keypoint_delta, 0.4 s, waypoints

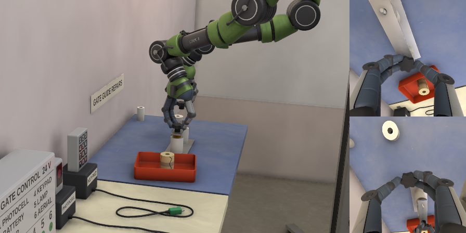R 46 519 2011, 0 100 0, 97 0 -26, 25, tips 0 -22 145, 12 20 146, -12 21 145. L 35 532 1779, 0 100 0, 77 0 -63, 23, tips 0 21 144, 12 -18 145, -12 -21 145. Base. Camera 633, 1 27 96, 100 -4 0

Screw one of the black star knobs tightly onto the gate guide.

R499500500515500495486500503t500521491i500485495m500482493 L498499500474499500525499499t500470484i500521491m500525490
